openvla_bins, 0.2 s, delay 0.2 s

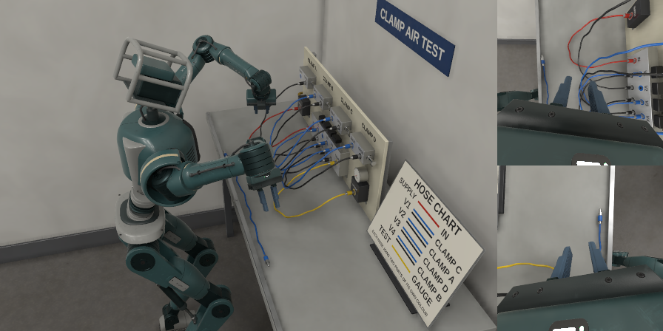R 77 137 1686, 25 96 12, -90 28 -35, 32. L 52 -219 1968, 4 41 91, 100 -2 -4, 32. Base. Camera 1228, -4 -82 -58

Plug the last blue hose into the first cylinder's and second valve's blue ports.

128 128 128 128 128 128 75 128 128 128 128 128 128 75 127 116 128
